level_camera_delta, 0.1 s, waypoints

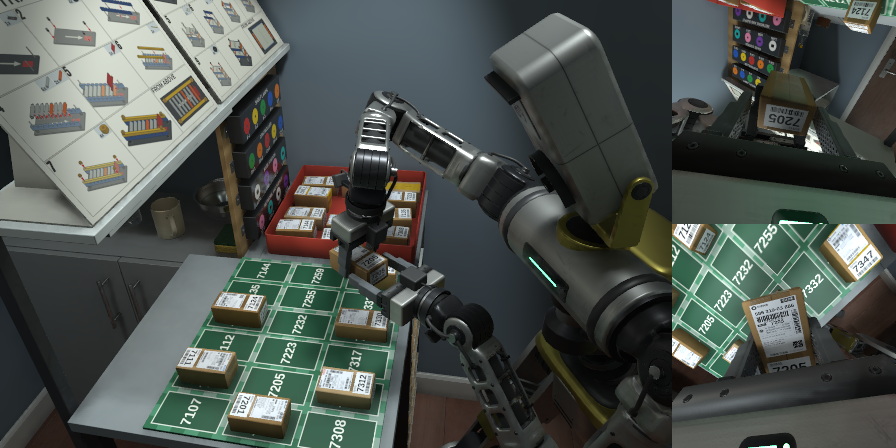R 11 610 808, -12 98 13, 73 0 68, 57. L 37 610 783, -68 0 73, -73 0 -68, 76. Base. Camera 783, -3 54 84, 100 5 0

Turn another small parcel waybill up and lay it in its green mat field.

R470510510500500500495 L530510470500499500500 B500500500
